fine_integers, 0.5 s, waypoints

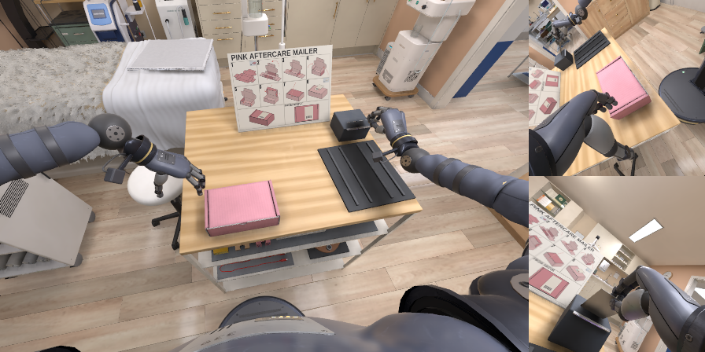R 668 -472 1030, 82 3 -57, 57 2 82, 0, tips 15 41 122, 21 51 125, 4 52 125, -12 46 120, -27 50 109. L 460 177 1020, -10 15 -98, -6 99 15, 88, tips 15 5 124, 21 -99 125, 4 -98 125, -13 -99 121, -28 -98 105. Base. Head -8 54. Camera 121 -10 1523, 58 -8 -81, -14 -99 0
66791,-47173,103030,16151,16742,8736,0,1536,4080,12250,2103,5148,12474,418,5168,12457,-1226,4585,12023,-2732,4965,10919,46008,17676,102032,1078,-30392,-2293,8827,1513,491,12407,2131,-9862,12495,430,-9809,12488,-1283,-9916,12114,-2782,-9840,10548,0,0,0,-1412,9442

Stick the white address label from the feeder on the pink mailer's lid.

60818,-38040,106667,16140,16766,8763,0,1678,5132,11849,1994,4416,12130,427,4770,12258,-1214,4602,12053,-2737,5016,10914,46113,17671,101948,1075,-30388,-2296,8773,1530,451,12491,2134,-9867,12493,433,-9741,12495,-1281,-9935,12112,-2776,-9876,10514,7,-2,2,-1408,9438
